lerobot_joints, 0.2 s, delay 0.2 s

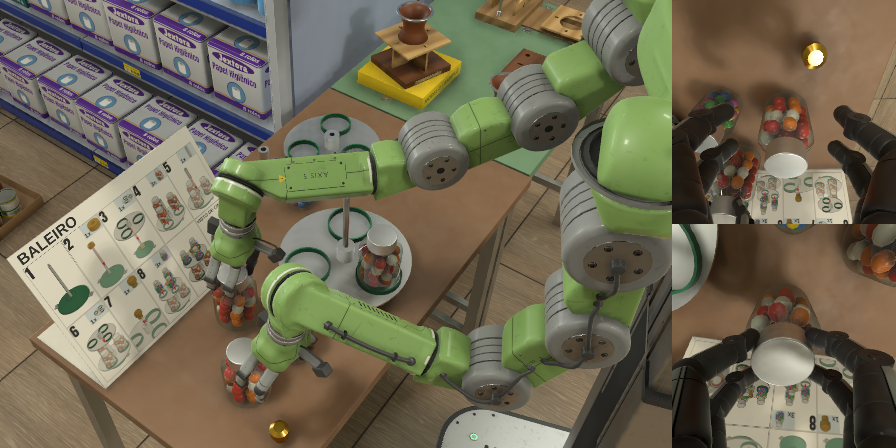R joints -28 46 10 36 143 101 92, 646 74 141, 17 -2 -99, 10 100 0, 38, tips 19 -28 147, 18 26 147, -18 26 146, -18 -28 147. L joints 8 -3 22 97 140 130 16, 505 228 137, 22 -9 -97, 36 93 0, 87, tips 19 51 146, 18 -52 146, -18 -52 147, -18 52 147. Torso joints 812. Base. Camera 206 823 1197, 21 -65 -73, -95 -31 0
{"right_j1.pos": -27.9, "right_j2.pos": 45.7, "right_j3.pos": 10.1, "right_j4.pos": 36.4, "right_j5.pos": 143.3, "right_j6.pos": 100.9, "right_j7.pos": 92.4, "right_grip.pos": 30, "right_thumb_x.pos": 19.0, "right_thumb_y.pos": -27.8, "right_thumb_z.pos": 146.5, "right_index_x.pos": 18.4, "right_index_y.pos": 26.1, "right_index_z.pos": 146.8, "right_middle_x.pos": -18.4, "right_middle_y.pos": 26.2, "right_middle_z.pos": 146.5, "right_ring_x.pos": -18.4, "right_ring_y.pos": -27.7, "right_ring_z.pos": 146.8, "left_j1.pos": 7.9, "left_j2.pos": -3.4, "left_j3.pos": 22.1, "left_j4.pos": 97.2, "left_j5.pos": 139.8, "left_j6.pos": 130.3, "left_j7.pos": 15.9, "left_grip.pos": 69, "left_thumb_x.pos": 18.8, "left_thumb_y.pos": 51.4, "left_thumb_z.pos": 146.5, "left_index_x.pos": 18.4, "left_index_y.pos": -51.8, "left_index_z.pos": 146.4, "left_middle_x.pos": -18.4, "left_middle_y.pos": -51.6, "left_middle_z.pos": 146.6, "left_ring_x.pos": -18.4, "left_ring_y.pos": 51.6, "left_ring_z.pos": 146.9, "t1.pos": 811.8, "forward.pos": 0.0, "left.pos": 0.0, "turn_left.pos": 0.0}

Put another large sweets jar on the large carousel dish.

{"right_j1.pos": -22.2, "right_j2.pos": 31.0, "right_j3.pos": 27.2, "right_j4.pos": 49.3, "right_j5.pos": 129.9, "right_j6.pos": 123.4, "right_j7.pos": 86.3, "right_grip.pos": 18, "right_thumb_x.pos": 18.0, "right_thumb_y.pos": -10.8, "right_thumb_z.pos": 141.5, "right_index_x.pos": 18.4, "right_index_y.pos": -1.9, "right_index_z.pos": 136.8, "right_middle_x.pos": -18.4, "right_middle_y.pos": 0.2, "right_middle_z.pos": 137.5, "right_ring_x.pos": -18.4, "right_ring_y.pos": 0.3, "right_ring_z.pos": 136.8, "left_j1.pos": 7.9, "left_j2.pos": -3.5, "left_j3.pos": 22.1, "left_j4.pos": 97.2, "left_j5.pos": 139.8, "left_j6.pos": 130.2, "left_j7.pos": 15.9, "left_grip.pos": 70, "left_thumb_x.pos": 18.8, "left_thumb_y.pos": 52.3, "left_thumb_z.pos": 146.4, "left_index_x.pos": 18.4, "left_index_y.pos": -52.1, "left_index_z.pos": 146.4, "left_middle_x.pos": -18.4, "left_middle_y.pos": -52.4, "left_middle_z.pos": 146.6, "left_ring_x.pos": -18.4, "left_ring_y.pos": 52.5, "left_ring_z.pos": 146.7, "t1.pos": 812.1, "forward.pos": 0.0, "left.pos": 0.2, "turn_left.pos": 0.0}
